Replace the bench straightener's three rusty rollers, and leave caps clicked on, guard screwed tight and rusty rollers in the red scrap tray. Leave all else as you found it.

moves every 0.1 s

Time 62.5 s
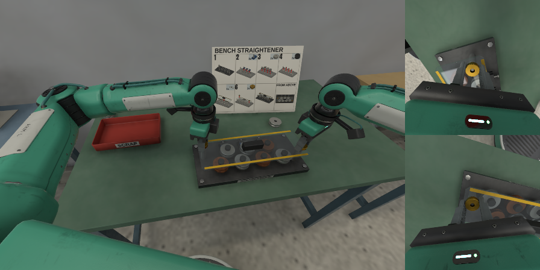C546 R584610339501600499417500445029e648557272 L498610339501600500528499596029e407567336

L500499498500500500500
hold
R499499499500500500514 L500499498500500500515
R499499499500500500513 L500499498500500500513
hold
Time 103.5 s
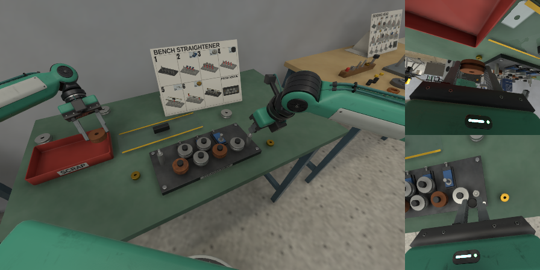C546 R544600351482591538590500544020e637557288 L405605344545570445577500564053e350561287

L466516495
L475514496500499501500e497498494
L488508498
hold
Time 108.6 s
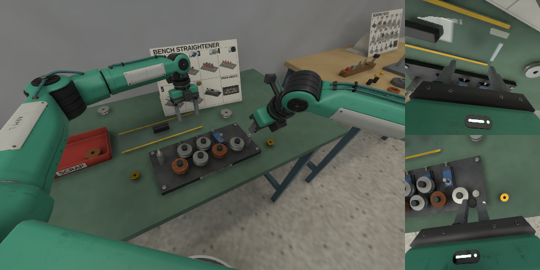C546 R544599351482591538590500544020e636557288 L485616386512597479586500551072e408559337

L549501522508503504500
L549501522508503504500
L548500522509502504500
L547500521509502503500e561495503
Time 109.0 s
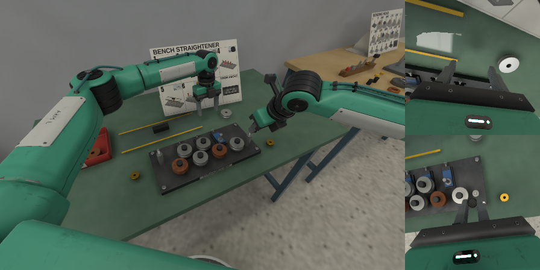C546 R544600351482591538590500544020e636557288 L506617396505599489588501548072e432558342

L547500521508503503500
L541499519507503503500
L532500515506502502500
L519500510505501501500
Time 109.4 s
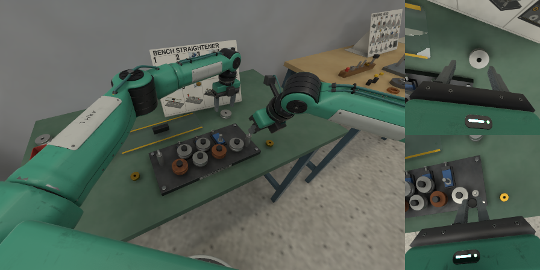C546 R544601351481591538590500544020e636557288 L523618405501600498589500545072e457558341

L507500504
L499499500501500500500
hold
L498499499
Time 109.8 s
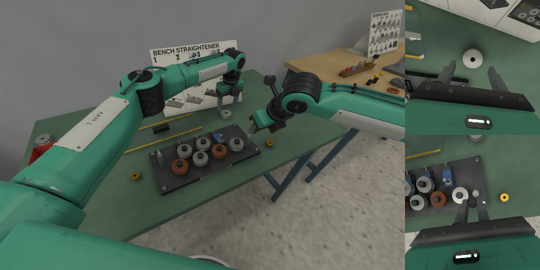C546 R544600351482591538590500544020e636557288 L526618406500600500590500544072e460558340

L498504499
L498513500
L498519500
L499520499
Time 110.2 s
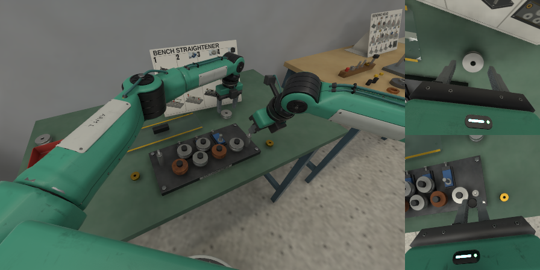C546 R544600351481591538590500544020e636557288 L525622407500600500590500544072e461561340

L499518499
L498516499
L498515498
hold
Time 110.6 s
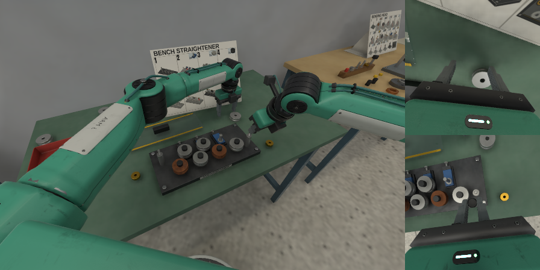C546 R544600351482591538590500544020e636558289 L526627408502600501590498544072e461564341

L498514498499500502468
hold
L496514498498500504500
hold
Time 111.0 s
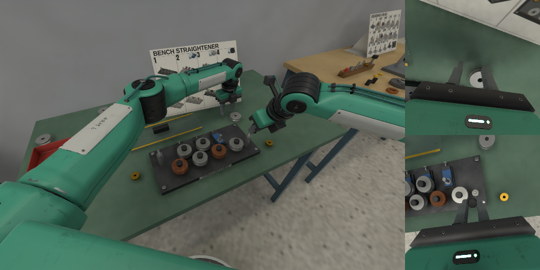C546 R544601351481591538590500544020e636558289 L527627408503600502590496544041e461564341

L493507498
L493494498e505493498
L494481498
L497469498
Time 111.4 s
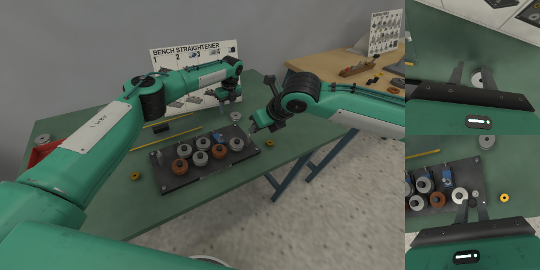C547 R544600351482591538590500544020e636557287 L525624407501600500590499544040e461561339

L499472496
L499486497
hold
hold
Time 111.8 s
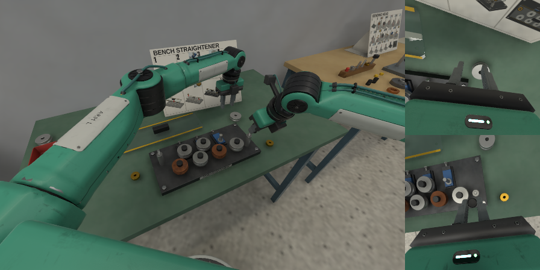C546 R544600351482591538590500544020e636557288 L525617407500600500590500544040e461557340

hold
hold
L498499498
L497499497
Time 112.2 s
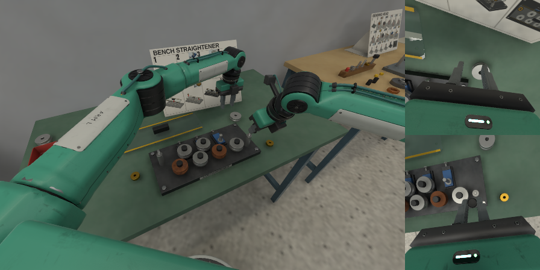C546 R544600351481591538590500544020e636557288 L525617407500600500590500544040e461558340

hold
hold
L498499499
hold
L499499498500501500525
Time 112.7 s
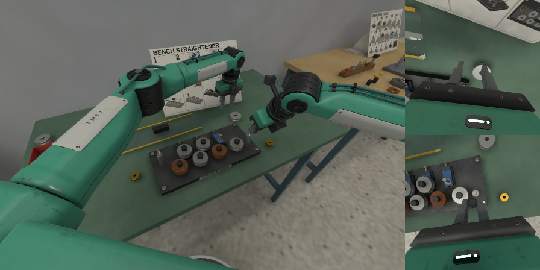C546 R544600351481591538590500544020e636557288 L525617406500600500590500544040e460558340

L509500495500502500500
L521502491500504500500
L528503489500506500500
L528502489501506500500
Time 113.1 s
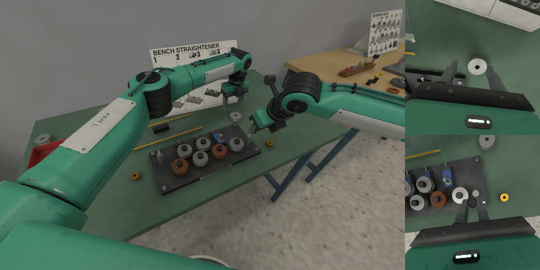C546 R544600351482591538590500544020e636557288 L533618404500600500592500539065e467559338

L518500492
L506499495500501499500
L498499498
hold
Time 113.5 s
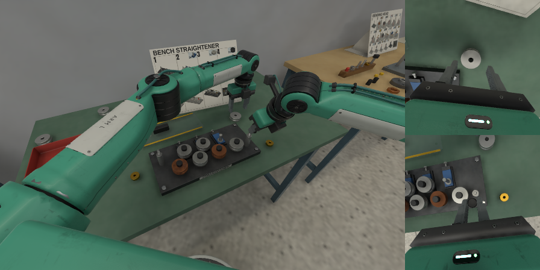C546 R544600351481591538590500544020e636557288 L537619403500600500593500536065e471559337

hold
hold
L498508498
L496516497
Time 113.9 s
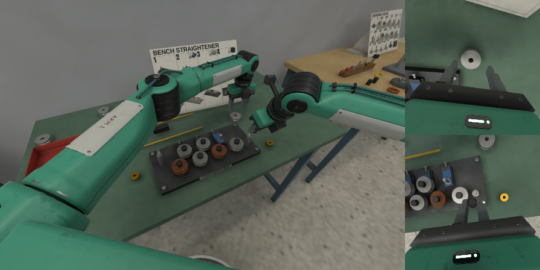C546 R544600351481591538590500544020e636557288 L537620402500600500593500536065e471560337

L496520498500500501500
L497518499e507508496
L499516498
L498514498
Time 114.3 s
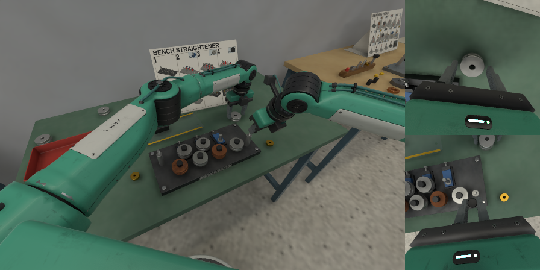C546 R544600351481591538590500544020e636557288 L537628402499600500593501536065e471563337

L499509498
hold
hold
L498498499501500500475
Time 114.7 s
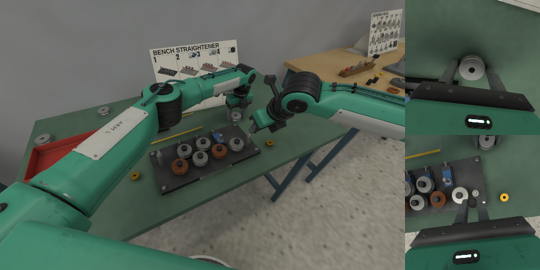C546 R544600351481591538590500544020e636557288 L537631402499600500593501536065e472565336

hold
hold
hold
L498497498
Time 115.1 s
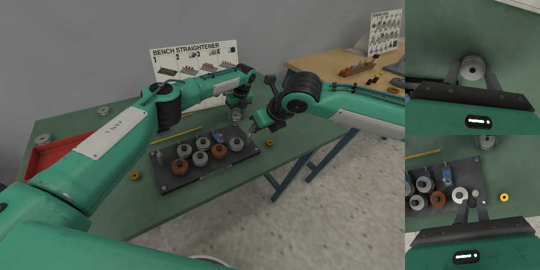C546 R544600351481591538590500544020e636557288 L537631402499600500593501536053e471565337

L498492498
L499485498
L499481498
L499479498
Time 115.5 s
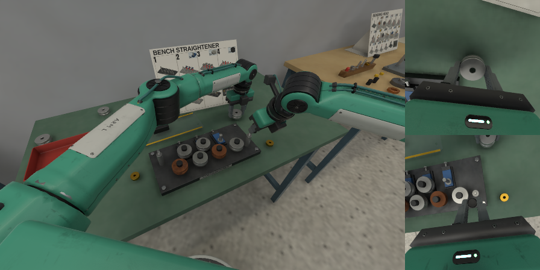C546 R544600351481591538590500544020e636557287 L537626402499600501593501536053e470562337

L499475499
L498472499
L498474498
L498478498
